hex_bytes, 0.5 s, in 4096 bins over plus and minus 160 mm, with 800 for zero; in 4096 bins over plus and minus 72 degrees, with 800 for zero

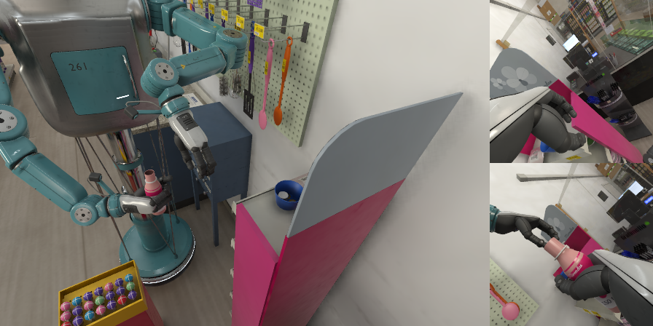R -182 512 482, 68 -5 73, 73 -7 -68, 0, tips 40 47 118, 18 35 103, 5 30 81. L -97 407 438, 9 99 -8, -73 12 68, 33, tips 15 -23 124, 21 -70 125, 4 -71 126. Camera 581, 3 66 75, 100 -5 0

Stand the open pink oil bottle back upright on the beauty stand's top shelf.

800800801800800800FFF800800800800800800800800800B8CC167C27F584BAB3A91800800800800800800800800800
